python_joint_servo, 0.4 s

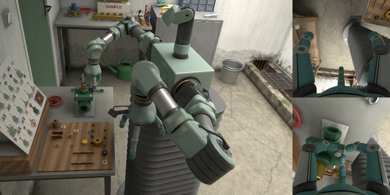R joints 106 86 -122 124 -122 82 40, 344 -418 111, 9 8 -99, -90 43 -5, 25, tips 0 -20 132, 15 11 133, -18 15 134. L joints 121 68 -81 136 -104 135 -36, 276 299 366, 0 0 -100, 50 -87 0, 142, tips 0 82 147, 71 -41 147, -71 -41 147. Torso joints 404. Base. Camera 487 889 967, -29 -77 -57, -95 29 9
right.servo_j([1.844, 1.507, -2.129, 2.160, -2.124, 1.426, 0.698])
right.gripper.move(0.025)
right.move_thumb(0.000, -0.020, 0.132)
right.move_index(0.015, 0.011, 0.133)
right.move_middle(-0.018, 0.015, 0.134)
left.servo_j([2.104, 1.183, -1.411, 2.372, -1.822, 2.356, -0.633])
left.gripper.move(0.142)
left.move_thumb(0.000, 0.082, 0.147)
left.move_index(0.071, -0.041, 0.147)
left.move_middle(-0.071, -0.041, 0.147)
torso.move(0.404)
base.move(0.000, 0.000, 0.000)

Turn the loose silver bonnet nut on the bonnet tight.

right.servo_j([1.802, 1.408, -2.107, 2.208, -2.152, 1.397, 0.864])
right.gripper.move(0.022)
right.move_thumb(0.000, -0.019, 0.132)
right.move_index(0.017, 0.010, 0.133)
right.move_middle(-0.014, 0.008, 0.132)
left.servo_j([2.104, 1.184, -1.413, 2.370, -1.825, 2.356, -0.636])
base.move(0.000, -0.001, -0.001)
